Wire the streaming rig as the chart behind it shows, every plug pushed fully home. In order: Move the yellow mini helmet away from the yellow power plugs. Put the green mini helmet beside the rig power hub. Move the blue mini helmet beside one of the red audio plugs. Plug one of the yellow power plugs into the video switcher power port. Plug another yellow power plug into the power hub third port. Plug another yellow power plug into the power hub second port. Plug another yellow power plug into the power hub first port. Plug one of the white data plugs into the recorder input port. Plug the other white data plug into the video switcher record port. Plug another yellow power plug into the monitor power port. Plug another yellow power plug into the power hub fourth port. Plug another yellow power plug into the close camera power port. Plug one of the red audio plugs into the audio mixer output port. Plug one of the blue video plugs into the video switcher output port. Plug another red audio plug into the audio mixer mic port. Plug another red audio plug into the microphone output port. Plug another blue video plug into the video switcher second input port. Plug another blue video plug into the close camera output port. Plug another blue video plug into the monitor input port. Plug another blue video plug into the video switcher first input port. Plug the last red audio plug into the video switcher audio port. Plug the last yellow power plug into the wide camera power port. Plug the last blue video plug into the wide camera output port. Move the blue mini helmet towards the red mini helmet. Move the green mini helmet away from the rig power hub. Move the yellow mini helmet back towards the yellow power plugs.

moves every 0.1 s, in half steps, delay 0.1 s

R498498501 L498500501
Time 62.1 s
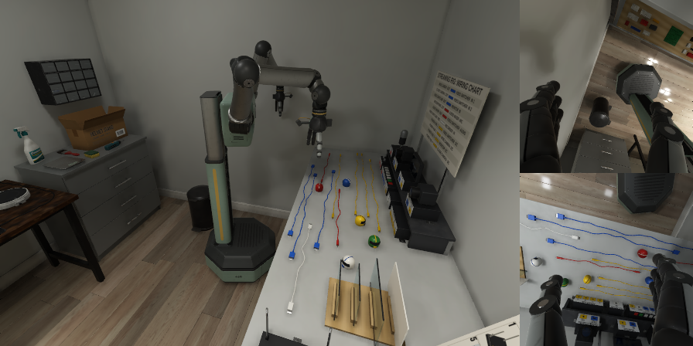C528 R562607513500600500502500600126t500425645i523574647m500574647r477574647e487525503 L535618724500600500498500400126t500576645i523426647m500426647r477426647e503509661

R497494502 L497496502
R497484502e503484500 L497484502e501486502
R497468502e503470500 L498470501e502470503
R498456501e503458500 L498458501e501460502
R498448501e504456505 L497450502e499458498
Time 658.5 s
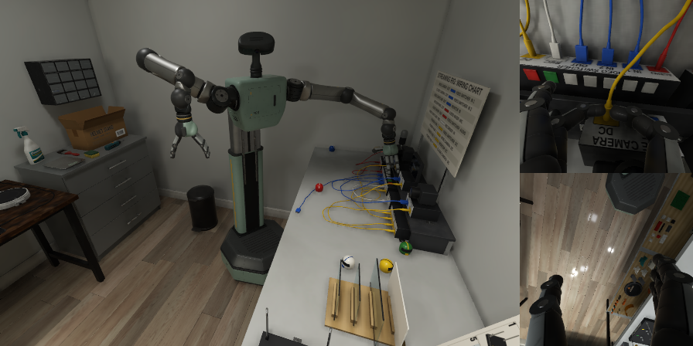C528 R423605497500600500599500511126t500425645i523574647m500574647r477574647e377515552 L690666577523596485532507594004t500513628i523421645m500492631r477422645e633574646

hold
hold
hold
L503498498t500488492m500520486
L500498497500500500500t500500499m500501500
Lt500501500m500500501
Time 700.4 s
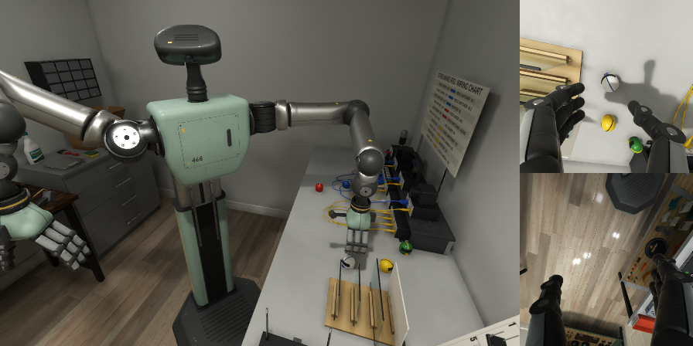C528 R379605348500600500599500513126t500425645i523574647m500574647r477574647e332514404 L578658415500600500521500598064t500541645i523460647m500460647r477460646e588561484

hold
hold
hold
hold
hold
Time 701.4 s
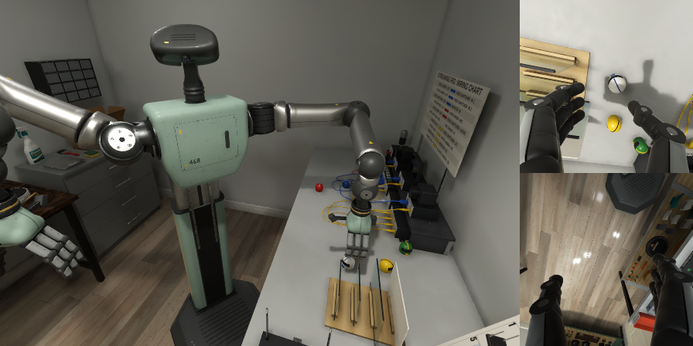C528 R378605345500600500599500513126t500425645i523574647m500574647r477574647e331514400 L577658412500600500521500598064t500541645i523460647m500460647r477460646e587561481

L541514510499460498500
L553514516499448498500
L557510521500444500500
L560506526500442500500
L563502526499442498500
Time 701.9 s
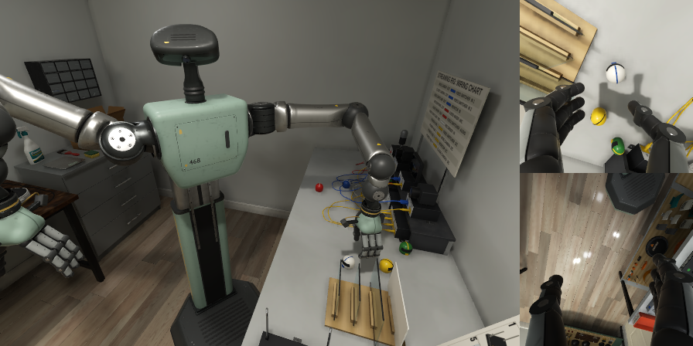C528 R378605345500600500599500513126t500425645i523574647m500574647r477574647e331514400 L588661415500600500484500599064t500541645i523460647m500460647r477460646e587563484

L570502529499448498500
L577504531499456498500e499500513
L583502534499468498500e499496508
L590500536499478498500e500496503
L590500536499486498500
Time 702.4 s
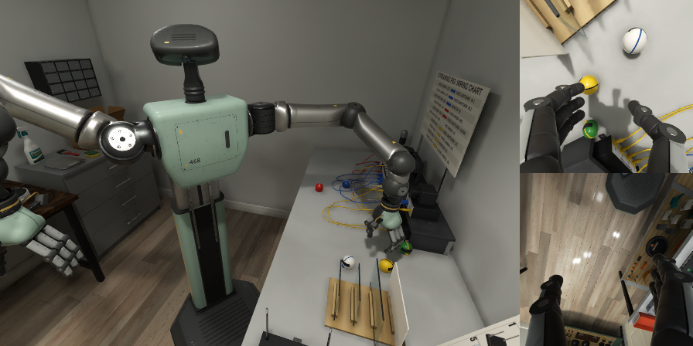C528 R378605345500600500599500513126t500425645i523574647m500574647r477574647e331514400 L609662422501600499443501582064t500541645i523460647m500460647r477460646e587563488

L592500535500490497500
L591500533500492500500
L588500533500494500500
L576504527500496500500
L566508519
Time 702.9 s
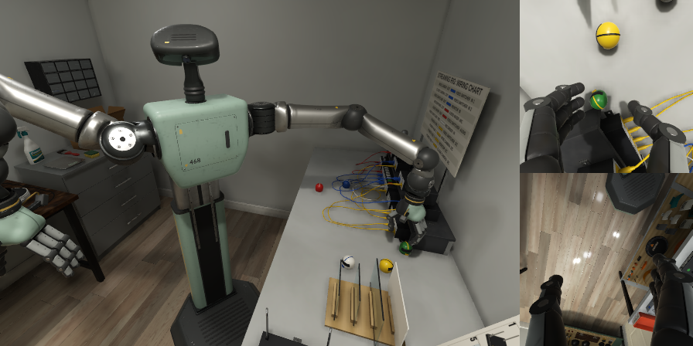C528 R378605345500600500599500513126t500425645i523574647m500574647r477574647e331514400 L634663431500600499435500576064t500541645i523460647m500460647r477460646e587565483

L539518506
L514526495
L501520494
hold
hold
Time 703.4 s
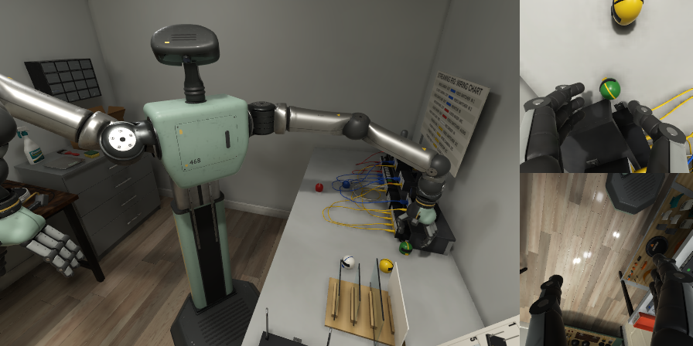C528 R379605345500600500599500513126t500425645i523574647m500574647r477574647e331514401 L644668432500600500434500575064t500541645i523460647m500460647r477460646e587569472

hold
L496520508
L495544514
L495554514
L496552508
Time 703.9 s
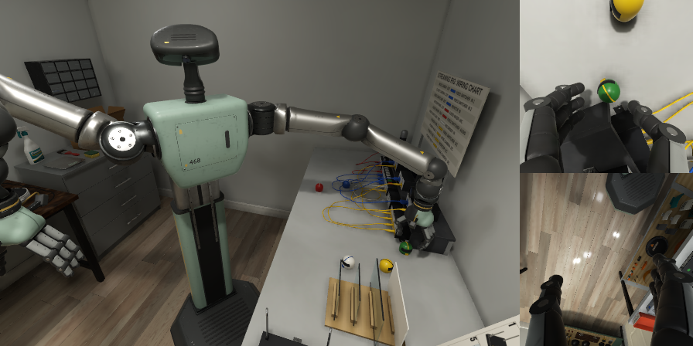C528 R378605345500600500599500513126t500425645i523574647m500574647r477574647e331514401 L644673434500600500434500575064t500541645i523460647m500460647r477460646e586572472

L498544504
L498532501
L498516501502500499500
hold
hold
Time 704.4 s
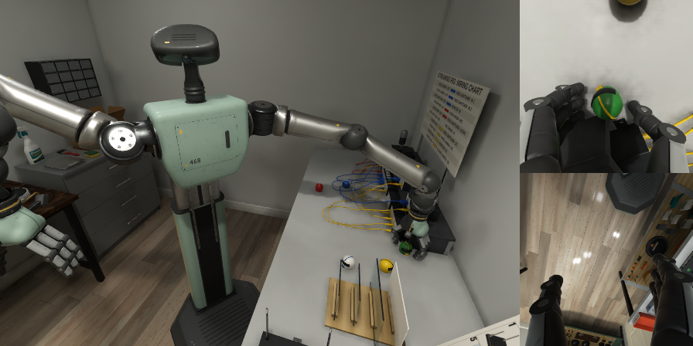C528 R379605345500600500599500513126t500425645i523574647m500574647r477574647e331514401 L643684434500600500434500575064t500541645i523460647m500460647r477460646e585579468

hold
hold
hold
L497496500
hold
hold
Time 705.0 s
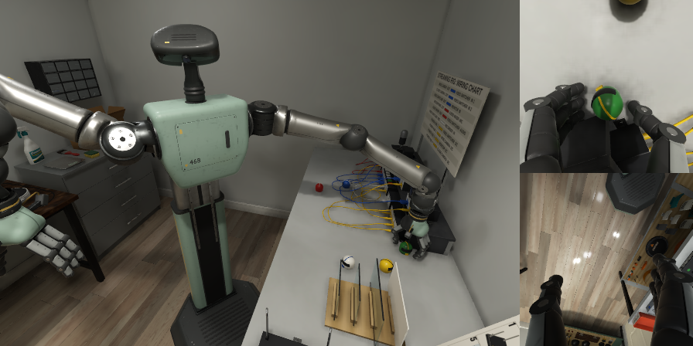C528 R378605345500600500599500513126t500425645i523574647m500574647r477574647e331514401 L643684434500600500434500575064t500541645i523460647m500460647r477460646e585579468

L497498502
hold
Lt500498500i500502500m500502500r500502500
Lt500495500i500505500m500505500r500505500
Lt500491500i500509500m500509500r500509500
Lt500489500i500511500m500511500r500511500
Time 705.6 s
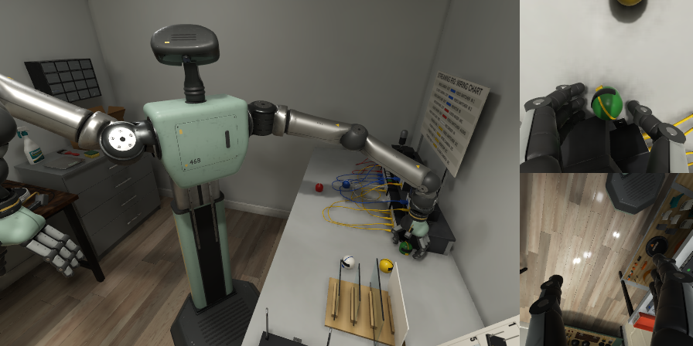C528 R378605345500600500599500513126t500425645i523574647m500574647r477574647e331514401 L643684434500600500434500575061t500540645i523462647m500461647r477462646e585578469

Lt500488500i500512500m500512500r500512500
Lt500488500i500512500m500512500r500512500
Lt500488500i500512500m500512500r500512500
Lt500498499i500500499m500503499r500499500
Lt500494497i500499499m500506497r500498499
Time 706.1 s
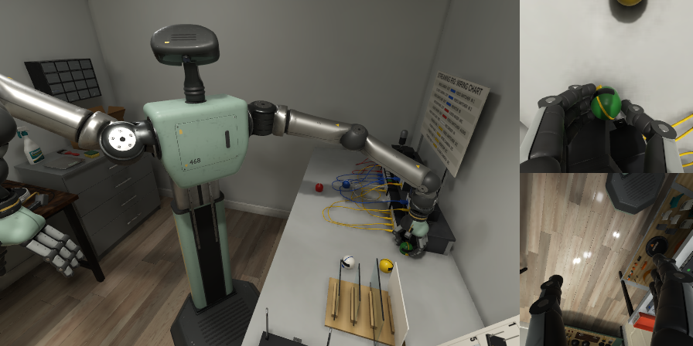C528 R378605345500600500599500513126t500425645i523574647m500574647r477574647e331514401 L643684434500600500434500575039t500529646i523478647m500472648r477478646e585578469

Lt500489496i500500499m500509497r500499499
L498498501t500487496i500503499m500510497r500503499
L498488501i500504499m500512497r500504499
L497478502i500504499m500514497r500504499
L497462502t500489497
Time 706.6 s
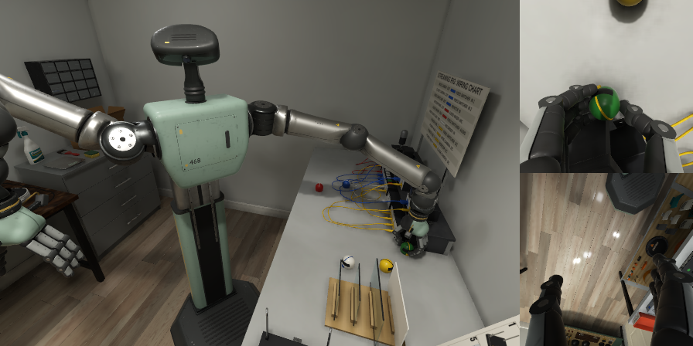C528 R379605345500600500599500513126t500425645i523574647m500574647r477574647e331514401 L643683434500600500434500575038t500526644i523478646m500470647r477479645e585578469

L497450502e507466517
L497464502i500504499e504474509
L497486502
hold
hold
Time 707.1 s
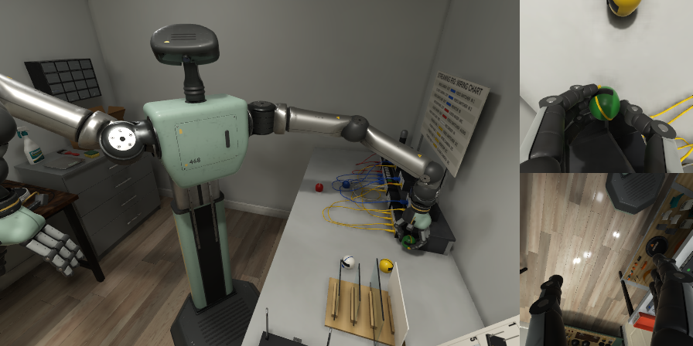C528 R378605345500600500599500513126t500425645i523574647m500574647r477574647e331514400 L643675435500600500434500575038t500526644i523479646m500471647r477480645e586572473

L492474503
L483448507
L469432512
L454426516498500501500
L444426518
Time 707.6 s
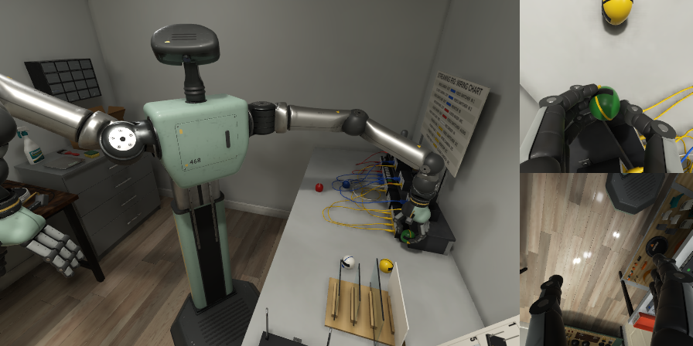C528 R379605345500600500599500513126t500425645i523574647m500574647r477574647e331514401 L640666436501600500434500575038t500526644i523479646m500471647r477480645e587566482

L434430521498498501500
L424440525496498501500
L418450527492500499500
L415466529489498498500
L413484530490498500500
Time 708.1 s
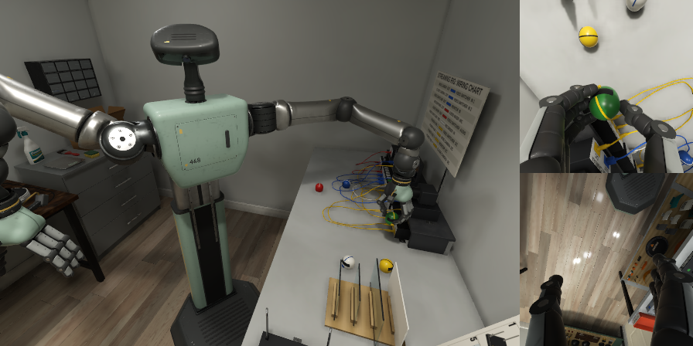C528 R379605345500600500599500513126t500425645i523574647m500574647r477574647e331514400 L622648441502600496434504575038t500526644i523479646m500471647r477480645e584561506

L424508528494498502500
L442522519498496504500
L468518511
L490504503500500503500
hold
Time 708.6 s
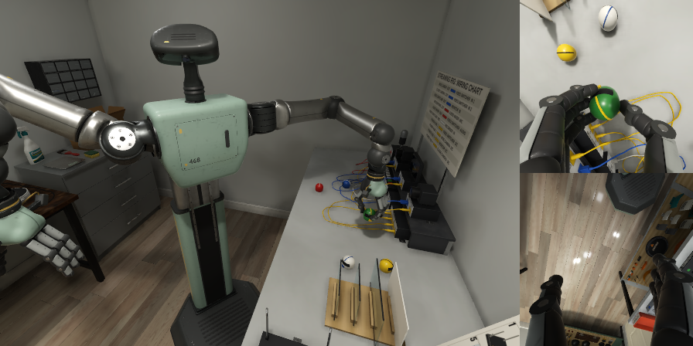C528 R378605345500600500599500513126t500425645i523574647m500574647r477574647e331514400 L605650447502600491432508573038t500526644i523479646m500471647r477480645e578563521

hold
hold
L498498501
B498498500
B494494500
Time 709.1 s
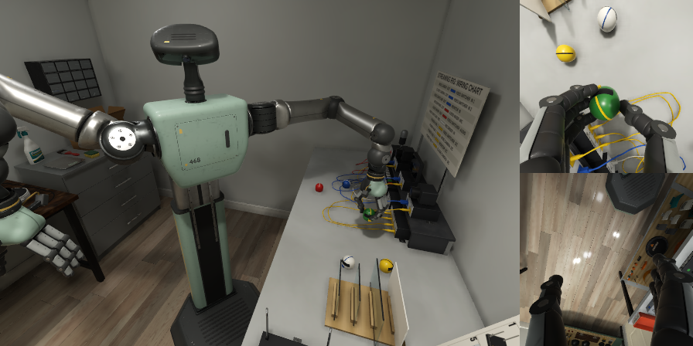C528 R378605345500600500599500513126t500425645i523574647m500574647r477574647e331514400 L604649448501600491432507573038t500526644i523479646m500471647r477480645e578563521

B492492500
B495495500
hold
hold
hold
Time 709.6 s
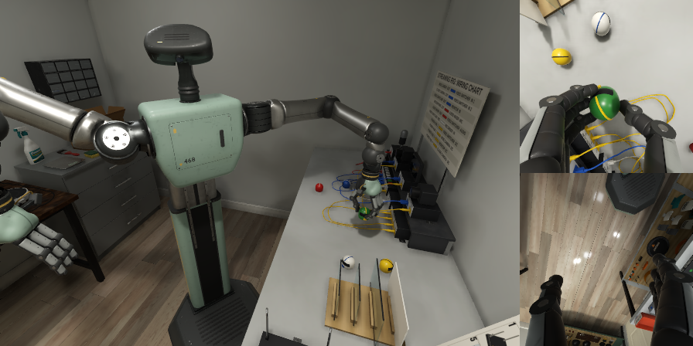C528 R374605346501600500599499513126t500425645i523574647m500574647r477574647e327514401 L600649448501600491432508573038t500526644i523479646m500471647r477480645e575563522

hold
hold
hold
hold
hold
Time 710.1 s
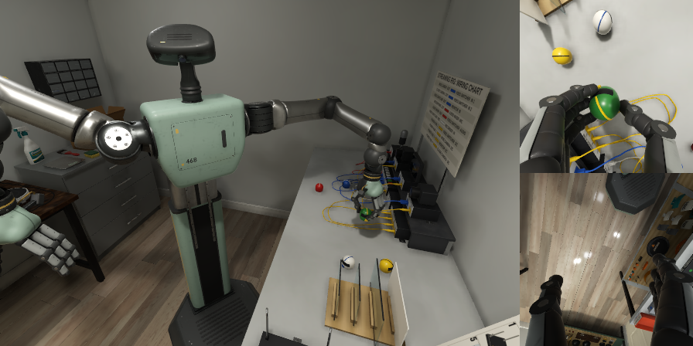C528 R375605346500600500599500513126t500425645i523574647m500574647r477574647e328514401 L601650448501600491432507573038t500526644i523479646m500471647r477480645e575563522

hold
L516512496506498501500
L536524489510496500500
L553528481510496500500
L562528480510498500500
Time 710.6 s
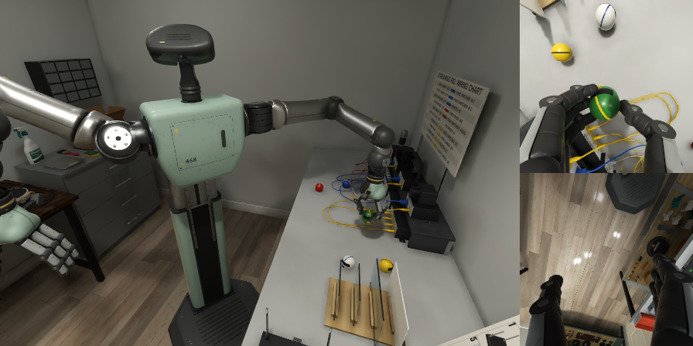C528 R375605346500600500599500513126t500425645i523574647m500574647r477574647e328514401 L605652447501600495431504572038t500526644i523479646m500471647r477480645e577563516

L553534484507498500500
L537538490
L514536499
L498532504m500515496
L492518503
